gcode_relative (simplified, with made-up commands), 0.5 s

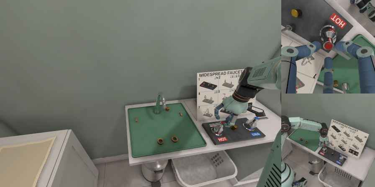R 365 -288 122, 0 0 -100, -11 99 0, 34, tips 0 -25 146, 21 13 146, -21 13 147. Base. Camera 59 196 604, 77 -12 -63, -16 -99 0

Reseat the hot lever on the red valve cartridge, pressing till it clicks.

G91 G1 X-1.5 Y-0.8 Z-23.1 A0.0 B0.0 C-3.2 S34.0
